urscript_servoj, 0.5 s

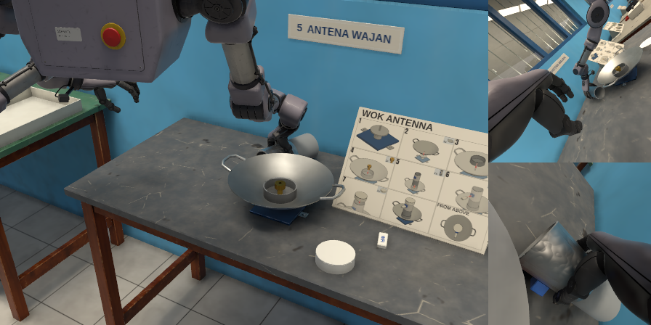R joints 27 1 46 22 -47 -67, 576 -257 818, 9 -26 -96, 64 75 -14, 83, tips 15 -1 125, 25 99 126, 5 95 126, -15 97 122, -38 93 107. L joints -24 32 134 76 -51 -62, 356 172 1069, 39 -38 -84, -27 82 -50, 49, tips 15 -15 124, 23 -79 125, 5 -79 125, -14 -79 122, -35 -80 109. Torso joints 634. Base. Camera -924 -493 1642, 85 21 -49, 23 -97 -2
servoj([0.4689, 0.0231, 0.8103, 0.3799, -0.8211, -1.1627]) # right
rq_move(35) # right
set_thumb([0.015, -0.001, 0.125]) # right
set_index([0.025, 0.099, 0.126]) # right
set_middle([0.005, 0.095, 0.126]) # right
set_ring([-0.015, 0.097, 0.122]) # right
set_little([-0.038, 0.093, 0.107]) # right
servoj([-0.4147, 0.5561, 2.3354, 1.3295, -0.8938, -1.0811]) # left
rq_move(124) # left
set_thumb([0.015, -0.015, 0.124]) # left
set_index([0.023, -0.079, 0.125]) # left
set_middle([0.005, -0.079, 0.125]) # left
set_ring([-0.014, -0.079, 0.122]) # left
set_little([-0.035, -0.080, 0.109]) # left
set_torso([0.634])
set_base([0.000, 0.000, 0.0000])

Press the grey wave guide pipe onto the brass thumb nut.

servoj([0.4629, -0.0030, 0.9689, 0.3107, -0.9615, -1.0867]) # right
rq_move(73) # right
set_thumb([0.018, 0.053, 0.118]) # right
set_index([0.024, 0.075, 0.129]) # right
set_middle([0.005, 0.077, 0.124]) # right
set_ring([-0.014, 0.088, 0.123]) # right
set_little([-0.038, 0.091, 0.108]) # right
servoj([-0.4145, 0.5541, 2.3356, 1.3283, -0.8953, -1.0813]) # left
rq_move(122) # left
set_thumb([0.015, -0.014, 0.124]) # left
set_ring([-0.014, -0.080, 0.122]) # left
set_base([0.000, 0.000, -0.0001])
